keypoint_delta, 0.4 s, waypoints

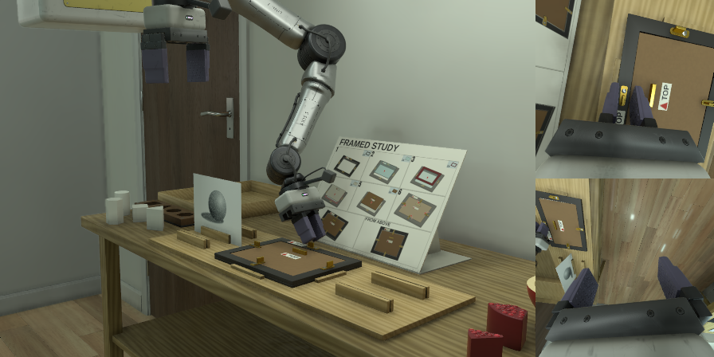R -142 -10 962, 3 100 1, -49 2 -87, 94. L 99 335 1275, 37 83 -42, -76 0 -65, 20. Base. Camera 1140, 0 16 99, 100 0 0

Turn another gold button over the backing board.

R500500500 L500506500515500513485500487 B500500500
